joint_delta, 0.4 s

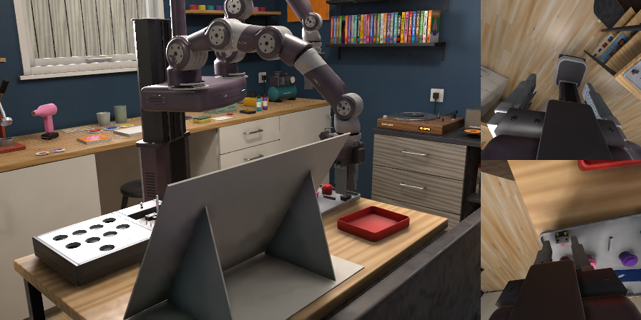R joints 12 72 15 48 0 45 14, 579 -304 858, 0 0 -100, -44 -90 0, 40. L joints 0 14 8 122 0 36 0, 379 190 1087, 0 0 -100, 0 -100 0, 94. Torso joints 799. Base. Camera 736 -1547 1263, -34 91 -25, 94 34 -3

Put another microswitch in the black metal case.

R502508499494503495511500 L500501500499500501500500 B500500500
